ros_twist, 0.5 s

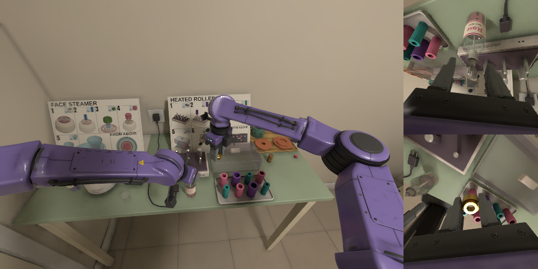R 540 -163 160, 0 0 -100, 58 -82 0, 30. L 490 -44 133, 46 -32 -83, 57 82 0, 55. Base. Camera 134 -17 617, 75 -15 -64, -20 -98 0

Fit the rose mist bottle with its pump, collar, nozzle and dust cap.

right_twist: {linear: {x: -0.006, y: 0.011, z: 0.004}, angular: {x: 0.00, y: 0.00, z: 0.07}}
right_gripper: {position: 0.000}
left_twist: {linear: {x: -0.004, y: 0.000, z: -0.010}, angular: {x: -0.05, y: -0.15, z: 0.10}}
left_gripper: {position: 0.075}
cmd_vel: {linear: {x: 0.000, y: 0.000}, angular: {z: 0.000}}
